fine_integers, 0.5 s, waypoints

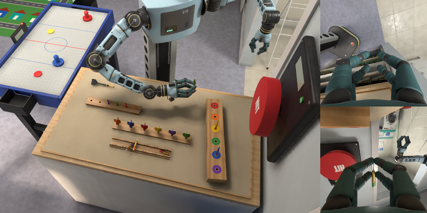R 449 -65 142, 34 94 8, -94 34 0, 0, tips 19 -5 130, 19 8 131, -19 10 131, -19 -11 131. L 332 420 122, -3 -1 -100, 81 59 -3, 16, tips 19 16 131, 19 -17 131, -19 -16 131, -19 16 131. Base. Camera 1148 -556 1142, -54 24 -81, 41 91 0
44850,-6484,14201,-9036,12864,9765,0,1872,-513,13042,1857,790,13056,-1857,1020,13102,-1857,-1093,13084,33165,42009,12230,-14201,-27806,310,1643,1852,1606,13099,1857,-1656,13103,-1857,-1593,13095,-1857,1596,13086,0,0,0

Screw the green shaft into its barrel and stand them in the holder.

44820,-6494,14250,-9034,12866,9767,0,1873,-264,12955,1857,504,12911,-1857,444,12912,-1857,-583,12896,33168,41999,12236,-14200,-27805,310,1668,1852,1626,13122,1857,-1695,13101,-1857,-1603,13090,-1857,1606,13082,-2,3,-1461
